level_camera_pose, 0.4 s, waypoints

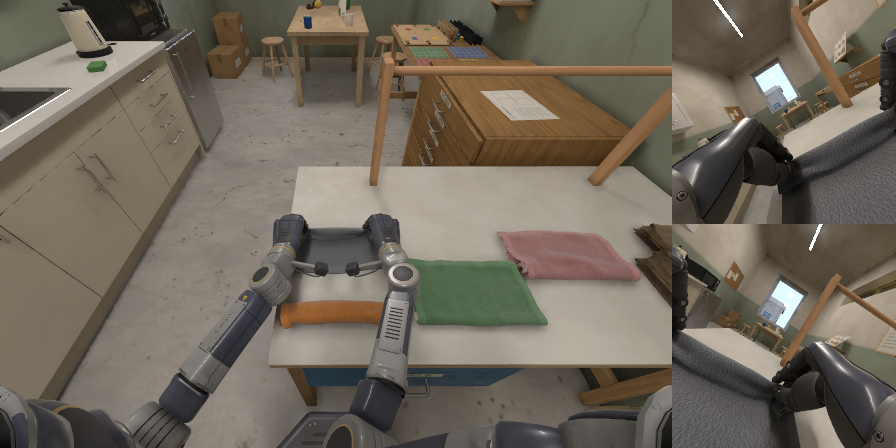R 94 573 496, -16 74 66, 0 -66 75, 0, tips 16 37 125, 25 50 126, 4 51 127, -13 47 122, -27 49 109. L -90 572 494, 16 74 66, 1 66 -75, 0, tips 15 -38 125, 19 -53 126, 4 -50 126, -12 -47 122, -28 -49 109. Base. Head 0 48. Camera 1416, 0 74 67, 100 0 0
R524643374484574566500434575000t500500500i500500500m500500500r500500500l500500500 L477643373516574566501566425000t500500500i500500500m500500500r500500500l500500500 B500500500 E500500

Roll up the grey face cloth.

R524642373484572568500431573000t501523491i495486495m501490495r500501500 L477642372515572568500569427000t503473489i500517493m501506496
